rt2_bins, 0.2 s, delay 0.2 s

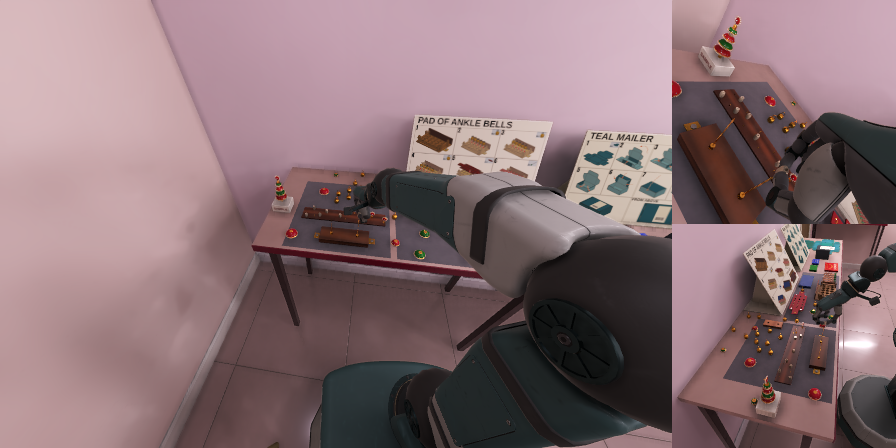R 514 102 109, 7 1 -100, 98 19 7, 0, tips 18 35 106, 19 56 108, 7 44 67. Base. Camera 21 173 579, 70 0 -71, 0 -100 0

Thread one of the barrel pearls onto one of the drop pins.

0 128 128 115 128 128 128 255 128 128 128 128 128 128 128 128 128 128 128 128
